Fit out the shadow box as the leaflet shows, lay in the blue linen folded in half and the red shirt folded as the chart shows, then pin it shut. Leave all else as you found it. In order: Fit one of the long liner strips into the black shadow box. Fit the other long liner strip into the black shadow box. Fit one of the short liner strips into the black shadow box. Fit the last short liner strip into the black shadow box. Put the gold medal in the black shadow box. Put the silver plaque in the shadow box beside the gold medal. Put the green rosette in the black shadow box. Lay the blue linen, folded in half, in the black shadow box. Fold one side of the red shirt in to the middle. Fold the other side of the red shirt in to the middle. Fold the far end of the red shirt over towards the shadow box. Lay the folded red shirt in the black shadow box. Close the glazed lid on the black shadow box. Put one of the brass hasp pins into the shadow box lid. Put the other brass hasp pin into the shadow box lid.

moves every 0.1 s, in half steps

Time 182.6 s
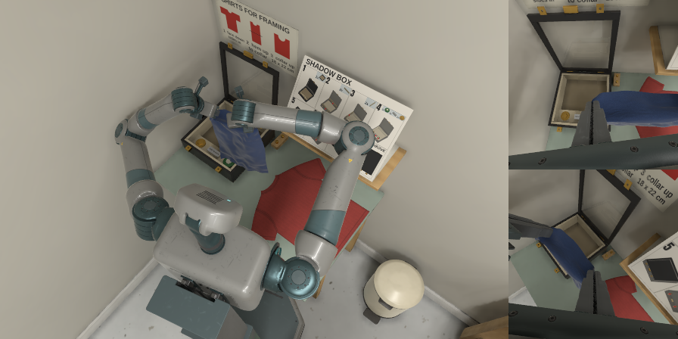C560 R470776451498588547600499506002e552733398 L437784474523585546589501454002e355778449

R566498481499512498500 L576498497502512499500 B499504523
R566498481500512500500e545510479 L573496496501512502500 B499504522
R564498482500512500500e545510479 L571498496501510502500 B499504521
R560498484500512500500e543510479 L567498496500510500500 B499504520
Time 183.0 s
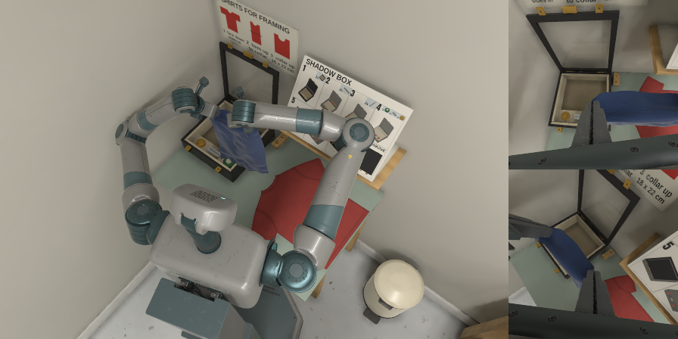C560 R471776451498588547600499506002e553734402 L437784474523586546588501453002e356778447

R558498484500510500500e540510481 L565498497502508499500 B500504519
R553498486499508498500e538506481 L559498497502508499500 B500503518
R549498488499508498500 L554498497502508499500 B500503517
R546498487499508498500 L551496498500508500500 B499503515
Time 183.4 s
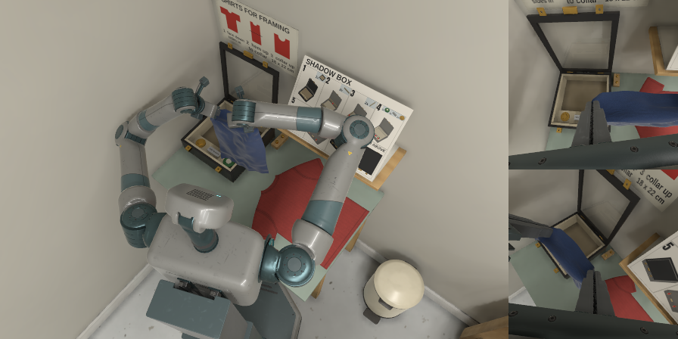C560 R471776451498588547600499506002e553734405 L437784474524585547588501453002e356779446

R542496486500508500500 L545496496500508500500 B499503513
R536496487500506500500 L539496496 B499502511
R530498489500506500500 L533498496503504501500 B500502510
R527498492 L527500498501504502500 B500501508
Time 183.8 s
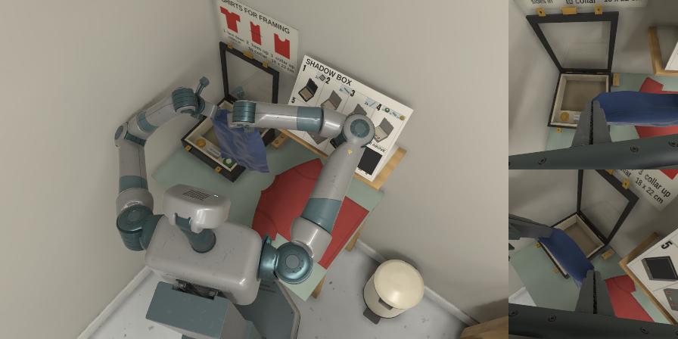C560 R471776451499588548600499505002e554735406 L438783474524585547588501453002e356778445

R521500494 L521500499 B500501506
R515498494498502501500 L515498499500502500500 B500501504
L509496496
hold
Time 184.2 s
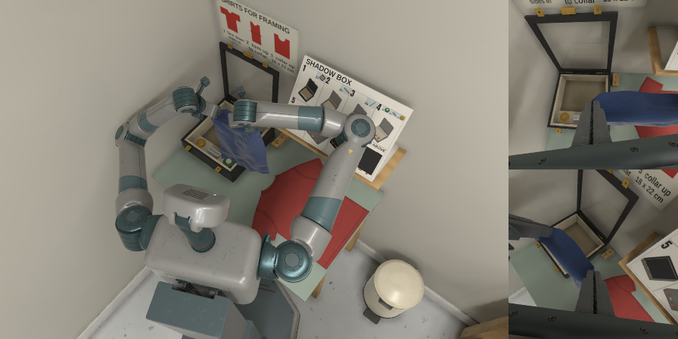C560 R472776451498588547600499505002e554735407 L438784474524585546588501453002e356778445

hold
hold
hold
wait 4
R500498500 L501498502e496496500
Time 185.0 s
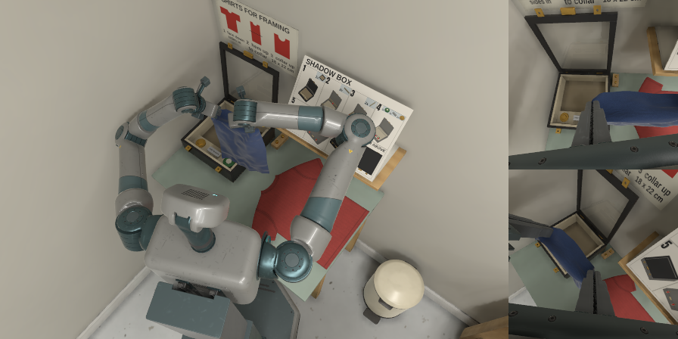C560 R472776451498588547600499505002e554735407 L438783474524585546588501453002e356778445

R500500506500502500500 L500498506e489488500
R497500516 L498498518e482482498
R496500523502504499500 L497500527500502500500e480480497
R493500533502506499500 L497500537e475476497
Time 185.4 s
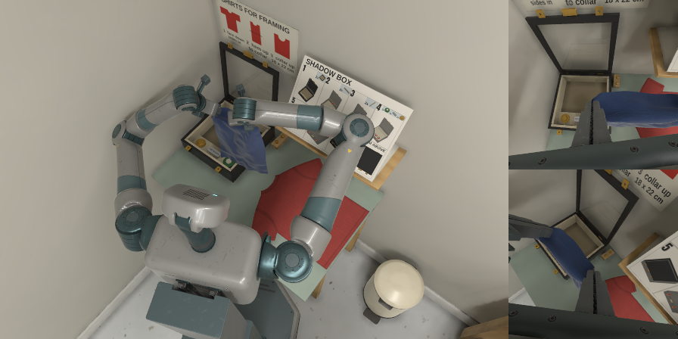C560 R471776453499588547600499504002e553735407 L438784477524585546588501453002e354775445

R492502541502506499500 L495502544500504500500e473470495
R491502550504508500500 L495500553e468462495
R490502557504508500500 L496500562502504499500e470464494
R490502564504508500500 L494500569502504499500
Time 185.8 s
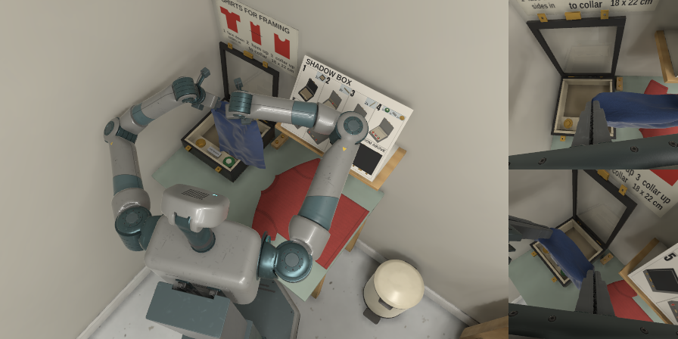C560 R470777462501588548600499500002e549736410 L437784486525586545587501451002e349769444

R490502568504510500500 L494500575502504499500
R487504573504510500500 L496502579502504499500
R487504578506510500500 L495502583502504499500
R486504580506510500500 L496502585502504499500
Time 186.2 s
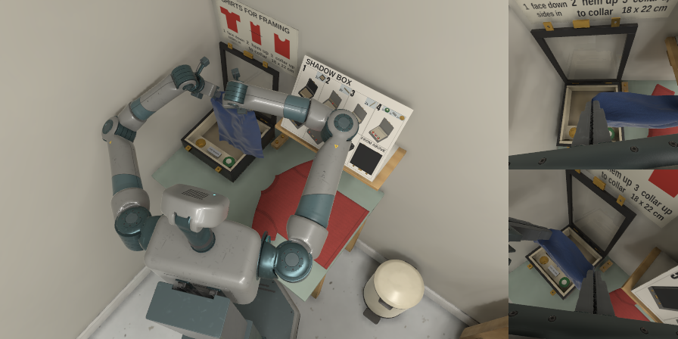C560 R467778475504587549600499494002e543737413 L436785500527586544586500448002e349768444

R486502580506512500500 L494500586502504499500
R486504582506512500500 L494500586502506499500
R486504580506512500500 L492500586
R487504580506512500500 L494500586502504499500
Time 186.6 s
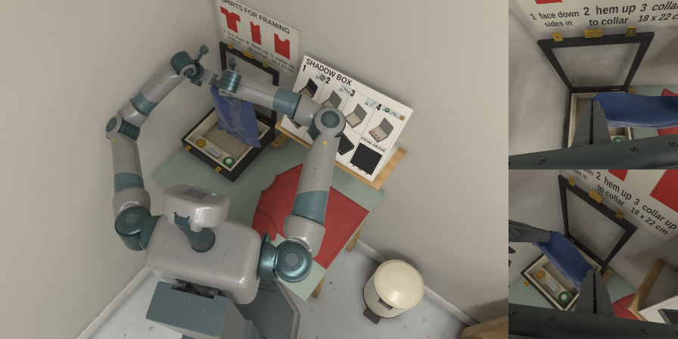C560 R465779490508586551599499487002e533737416 L435786516528586543584500445002e353767446

R487502580504510500500 L496500585504504499500
R489502577504510500500 L497500582504504499500
R487502573506510500500 L496500579503504501500
R487502567506510500500 L495500572503504501500
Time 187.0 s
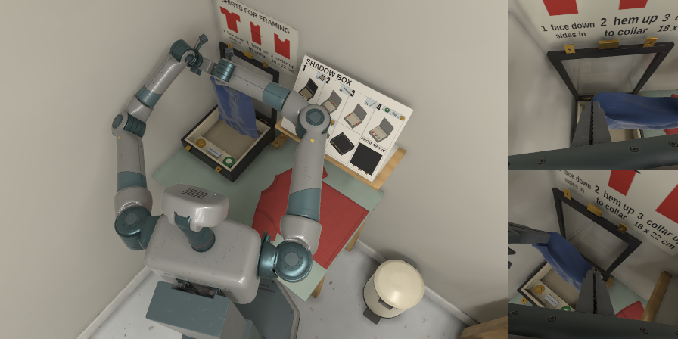C560 R463780505511585552598499481002e522737419 L434786532530585543582500443002e359765448

R487502563506510500500 L497500565503504501500
R492502557504508500500 L497498559502504499500
R491500550504506500500 L496498553
R492500541504506500500 L500498545502502499500
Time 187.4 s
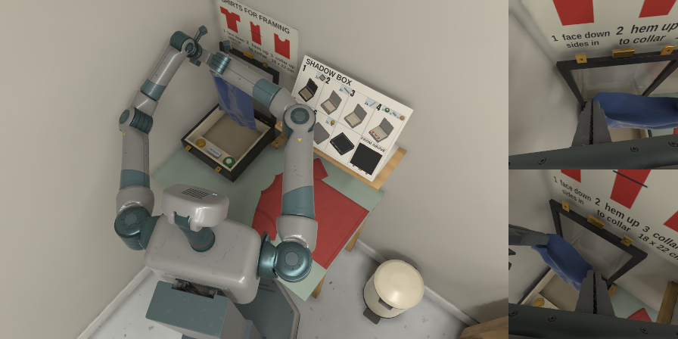C560 R461781516514583553597499476002e512738421 L433787543531585542581499441002e367762450

R493500533 L499498537
R496500523503504501500 L501498525503502501500
R501498513 L499498515
R500498504
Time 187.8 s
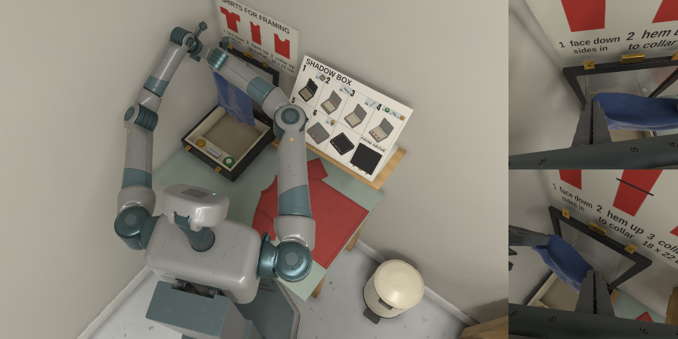C560 R459782521515583554596500473002e505738421 L433787549532585542580500440002e372759451

hold
hold
R503498497
hold
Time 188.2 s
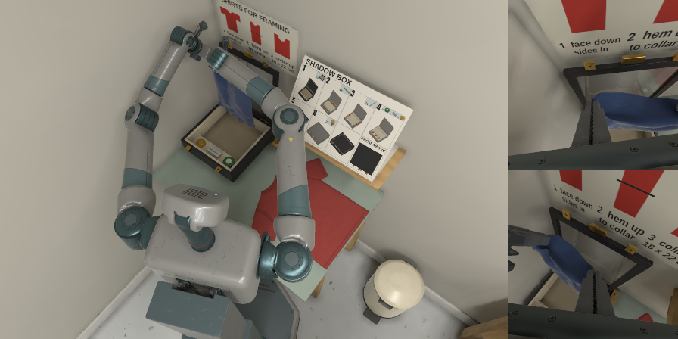C560 R459782522515583554596500473002e505738421 L433787550532585543580500440002e372759451

hold
hold
hold
hold
